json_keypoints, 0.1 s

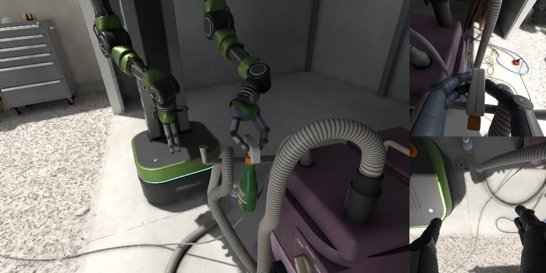R 409 -76 496, 0 0 -100, 100 0 0, 126, tips 0 -75 146, 12 74 147, -12 74 147. L 713 103 580, 74 -19 -64, -18 -98 8, 18, tips 0 18 144, 12 -17 146, -12 -18 146. Camera 1194 -189 929, -83 27 -48, 35 93 -9
{"right": {"points": [408.8, -75.5, 615.8, 335.5, -75.8, 495.9, 481.6, -75.7, 495.6], "thumb": [0.0, -74.8, 145.6], "index": [11.5, 73.6, 146.7], "middle": [-11.5, 73.6, 146.7]}, "left": {"points": [624.0, 126.2, 657.0, 709.3, 84.3, 581.3, 716.3, 121.5, 578.1], "thumb": [0.0, 17.5, 143.7], "index": [11.5, -17.5, 145.8], "middle": [-11.5, -17.7, 145.8]}}

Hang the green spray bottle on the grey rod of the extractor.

{"right": {"points": [408.5, -75.6, 615.9, 335.3, -75.8, 496.0, 481.4, -75.7, 495.8]}, "left": {"points": [622.3, 126.4, 646.9, 708.9, 91.2, 570.7, 713.1, 114.0, 568.6], "thumb": [0.0, -2.8, 135.5], "index": [11.5, 0.9, 138.6], "middle": [-11.5, 2.0, 137.0]}}
